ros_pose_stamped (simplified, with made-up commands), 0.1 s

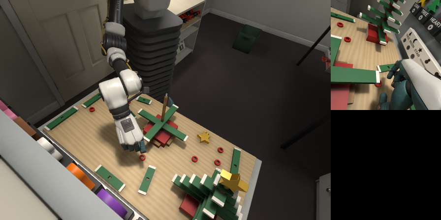R 615 -426 79, 6 11 -99, 99 -11 5, 22, tips 17 21 107, 17 73 108, 7 44 74, -10 40 66, -22 39 60. Base. Camera 876 -555 637, -48 43 -77, 56 82 11
pose: {position: {x: 0.6146, y: -0.4257, z: 0.0793}, orientation: {x: -0.743, y: -0.667, z: -0.058, w: 0.019}}
gripper: {position: 0.0217}
thumb: {thumb_x: 0.0167, thumb_y: 0.0214, thumb_z: 0.1066}
index: {index_x: 0.0168, index_y: 0.0725, index_z: 0.1075}
middle: {middle_x: 0.0066, middle_y: 0.0437, middle_z: 0.0737}
ring: {ring_x: -0.0100, ring_y: 0.0400, ring_z: 0.0657}
little: {little_x: -0.0217, little_y: 0.0387, little_z: 0.0599}
base: {forward: 0.0000, left: 0.0000, turn_left: 0.000}

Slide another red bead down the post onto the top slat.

pose: {position: {x: 0.6178, y: -0.4285, z: 0.0654}, orientation: {x: -0.791, y: -0.605, z: -0.090, w: 0.025}}
index: {index_x: 0.0168, index_y: 0.0724, index_z: 0.1075}
middle: {middle_x: 0.0066, middle_y: 0.0436, middle_z: 0.0732}
ring: {ring_x: -0.0100, ring_y: 0.0400, ring_z: 0.0652}
little: {little_x: -0.0214, little_y: 0.0387, little_z: 0.0600}
base: {forward: 0.0001, left: 0.0000, turn_left: 0.000}
